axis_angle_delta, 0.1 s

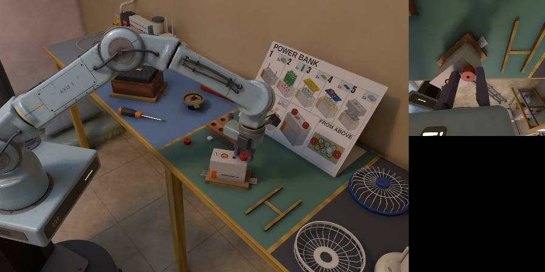R 672 197 103, 0 0 -100, 90 -43 0, 32. Base. Camera 706 -486 725, -18 76 -63, 97 23 0

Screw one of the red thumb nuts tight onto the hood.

position: 0.2 0.8 0.0; rotation: 0.00 0.00 1.00 29.0
base: 0.0 0.0 0.0
